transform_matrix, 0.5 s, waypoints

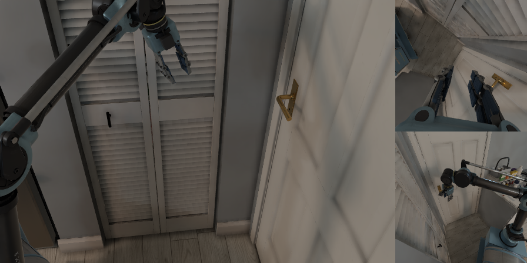R 185 693 1178, 18 27 -95, 37 87 32, 45. Camera 822 -53 1789, -45 61 -66, 80 61 1
matrix: -0.910 0.375 0.179 0.185 0.412 0.871 0.269 0.693 -0.055 0.318 -0.946 1.178; gripper: 0.045

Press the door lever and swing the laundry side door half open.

matrix: -0.773 0.539 0.335 0.345 0.634 0.672 0.383 0.808 -0.019 0.509 -0.861 1.126
